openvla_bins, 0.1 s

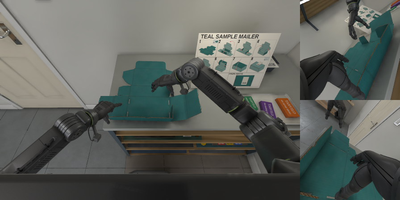R 62 -36 642, 0 54 84, -94 -28 18, 81, tips 13 -11 103, 18 90 104, 3 90 105, -11 90 102, -24 88 86. L -162 60 599, 18 28 94, -52 84 -15, 60, tips 13 10 103, 13 -89 104, 5 -37 63, -8 -34 56, -18 -32 51. Base. Head 0 57. Camera 646, 0 -54 -84

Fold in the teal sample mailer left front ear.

124 134 139 128 128 128 255 128 128 128 128 128 128 128 128 128 128 128 128 128 128 128 128 130 129 128 128 128 158 128 125 126 127 132 129 128 128 128 128 128 128 128 128 128 128 128 128 128 128
